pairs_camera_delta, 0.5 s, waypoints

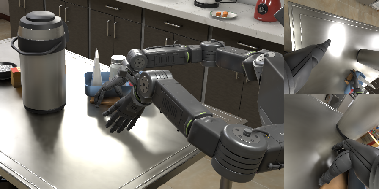R -121 39 1741, -4 95 32, -99 0 -13, 81, tips 11 -10 103, 18 88 104, 4 90 105, -10 89 102, -23 88 86. L -60 16 1297, -24 -23 94, 42 -90 -11, 24, tips 47 -87 62, 22 -119 83, 4 -129 85, -15 -122 82, -34 -103 71. Camera 786, 5 -91 -42

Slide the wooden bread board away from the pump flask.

R: position x=-10 y=-26 z=+54 rotation rx=+0.0 ry=-0.9 rz=-0.5 thumb thumb_x=+0 thumb_y=+2 thumb_z=-1 index index_x=+0 index_y=+1 index_z=-1 middle middle_x=+0 middle_y=+0 middle_z=+1 ring ring_x=-1 ring_y=+0 ring_z=+0 little little_x=+0 little_y=+1 little_z=+0 | L: position x=+0 y=+0 z=+1 index index_x=+0 index_y=-2 index_z=-3 middle middle_x=+0 middle_y=+1 middle_z=+0 ring ring_x=+0 ring_y=+0 ring_z=+0 little little_x=+0 little_y=+0 little_z=+0
